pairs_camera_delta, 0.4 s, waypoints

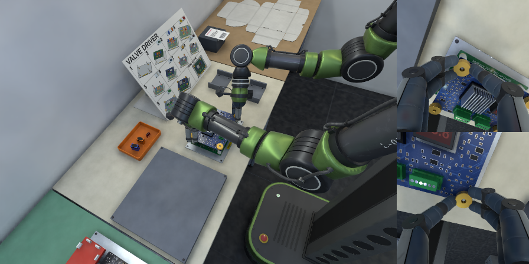R 152 -67 925, 5 58 81, 9 -81 57, 16, tips 0 -17 146, 12 16 147, -12 15 147. L -19 10 880, 4 60 80, 6 -80 59, 14, tips 0 17 146, 12 -15 146, -12 -15 146. Base. Camera 766, -5 -58 -81

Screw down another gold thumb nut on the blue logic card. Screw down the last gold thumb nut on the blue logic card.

R: position x=-1 y=-1 z=+1 rotation rx=+2.9 ry=+35.1 rz=+49.3 grip=-15 thumb thumb_x=+0 thumb_y=+16 thumb_z=-7 index index_x=+0 index_y=-9 index_z=-3 middle middle_x=+0 middle_y=-8 middle_z=-4 | L: position x=+1 y=+1 z=+0 rotation rx=+3.4 ry=+36.0 rz=+49.4 grip=-14 thumb thumb_x=+0 thumb_y=-15 thumb_z=-7 index index_x=+0 index_y=+8 index_z=-3 middle middle_x=+0 middle_y=+6 middle_z=-2 | base forward=+0 left=+0 turn_left=+0.0
